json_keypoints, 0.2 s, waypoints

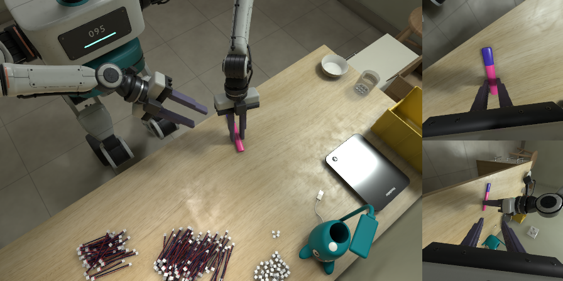R 491 96 171, 51 62 -60, 16 62 77, 52. L 552 213 16, 32 -13 -94, 38 93 0, 22. Camera 862 -144 885, -36 28 -89, 60 80 1
{"right": {"points": [430.3, 22.5, 243.2, 485.6, 74.0, 143.3, 496.9, 118.6, 198.4]}, "left": {"points": [514.0, 228.5, 129.3, 559.7, 232.1, 16.4, 544.0, 193.2, 16.6]}}

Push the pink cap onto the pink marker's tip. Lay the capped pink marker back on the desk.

{"right": {"points": [430.1, 22.8, 242.8, 485.8, 74.6, 143.3, 497.0, 119.0, 198.6]}, "left": {"points": [514.0, 228.9, 129.1, 566.8, 250.8, 15.9, 537.0, 174.5, 16.9]}}
